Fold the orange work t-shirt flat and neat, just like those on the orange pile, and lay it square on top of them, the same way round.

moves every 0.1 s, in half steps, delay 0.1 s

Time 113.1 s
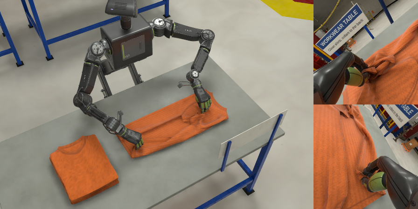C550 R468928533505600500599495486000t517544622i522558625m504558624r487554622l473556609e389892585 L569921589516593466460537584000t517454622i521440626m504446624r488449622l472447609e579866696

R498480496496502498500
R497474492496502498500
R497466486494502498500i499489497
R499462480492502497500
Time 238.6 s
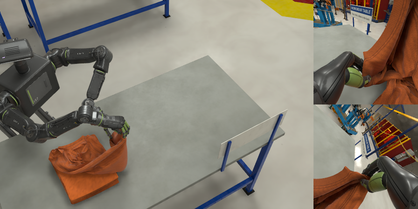C550 R459849495532593484593472523002t516538624i522555626m504555625r488548622l472550609e355845494 L439898525515574435401506484005t515462624i521443625m504441625r487445622l472443609e422833619

Lt502481492i499510496m500506498
Lt502481492i499510496l500501500
Li499511496m500504499
Lt503482492r500501500
Lt503482492i499513496l500501500
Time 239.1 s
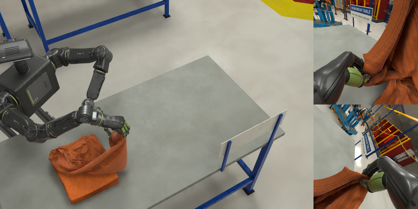C550 R459849495532593484593472523002t516538624i522555626m504555625r488548622l472550609e355845494 L439898525515574435401506484000t515456622i520444625m504445624r487448622l473446609e422833619

Li499513495m501504498r500501500
Lr500501500l500501500
Lt503481491r500501500l500501500
Li500513495
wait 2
Lm500505498
hold
L498496502
R498496502500500498500 L496494504
L494490506502500498500
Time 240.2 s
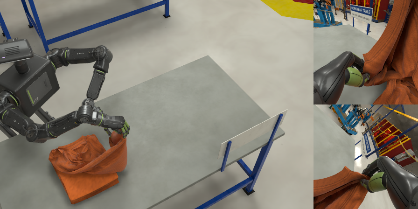C550 R459849495532593484593472523002t516538624i522555626m504555625r488548622l472550609e355845494 L439898525515574435401506484000t515456622i522444625m504446624r487449622l472447609e422833619

R496496502500500496500 L495484508504500498500
R496494500 L493478513506498498500
R496494500502498496500 L489472517508498495500
R496492502502498494500 L487466519510498493500
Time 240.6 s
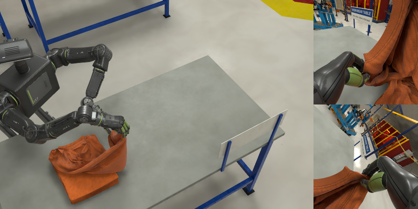C550 R459848495534593484593470523002t516538624i522555626m504555625r488548622l472550609e354846493 L438894528517576438402508483000t515456622i522444625m504446624r487449622l472447609e421829621

R496492500501500492500 L486460523511498491500
R496488500503500492500 L484452525513498491500
R496486500503498492500 L484444529515498491500
R496482502503498490500e491500491 L482436533517498491500e477446512
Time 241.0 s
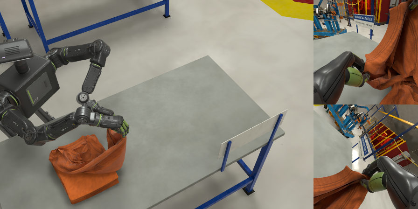C550 R459846496540591486590464523002t516538624i522555626m504555625r488548622l472550609e352847491 L435885533522580445403516483000t515456622i522444625m504446624r487449622l472447609e418820623

R494478502503498490500 L480432533517496491500e473442512
R494472502503498488500i497483493 L480426533517496489500
R496472502503500490500 L480424533519498489500
R496468502503500490500 L482422533519496489500
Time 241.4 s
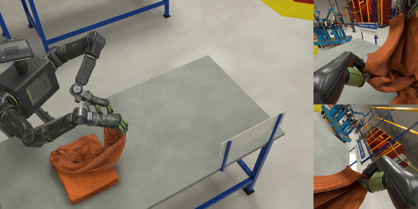C550 R459842496546588489587457523002t516539624i521555626m504554625r488548622l472550609e351847489 L432872540529584455404524483000t515456622i522444625m504446624r487449622l472447609e413810625

R496462502503498490500t503524490l500499500 L482418531517496489500
R496458500503498490500 L482414529517498489500
R496454500501498488500 L484410527517498489500r500501500
R496446502501498488500 L486404527517496489500
